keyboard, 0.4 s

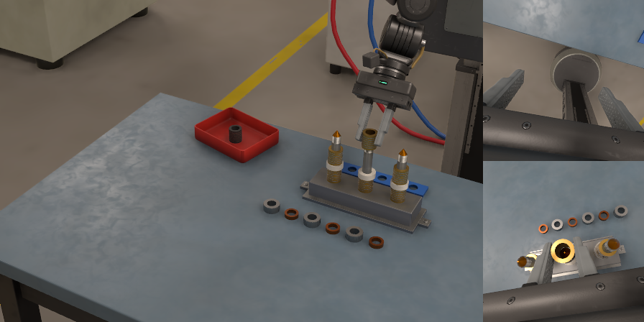R 243 834 1336, -32 77 -56, -87 0 50, 29. L 642 734 1356, 0 100 0, -89 0 46, 110. Base. Camera 1851, 0 55 83, 100 1 0

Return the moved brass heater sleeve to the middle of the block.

R> f45 x8
